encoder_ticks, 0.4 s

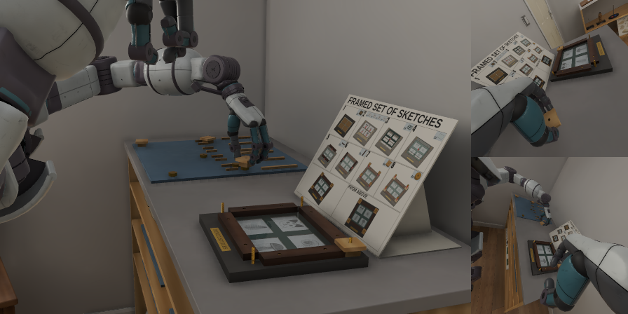R joints 141 97 -43 119 132 -104 -3, 342 -444 384, 0 0 -100, 71 71 0, 16, tips 24 32 133, 26 84 135, 8 55 93. L joints 137 53 -93 109 105 -58 -12, 715 118 98, 0 1 -100, -41 91 1, 39, tips 22 -27 153, 30 -86 154, 5 -86 154. Torso joints 273. Base. Camera 167 -1109 427, 38 89 -24, 92 -39 0
3649,3151,1558,3402,3552,861,2018,16,24,32,133,26,84,135,8,55,93,3610,2655,995,3287,3242,1392,1914,39,22,-27,153,30,-86,154,5,-86,154,273,0,0,2048

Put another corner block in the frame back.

3649,3151,1558,3402,3552,862,2018,16,24,32,133,26,84,135,9,55,93,3575,2488,1030,3169,3317,1364,1759,24,23,-40,151,30,-79,153,6,-82,153,273,0,0,2048
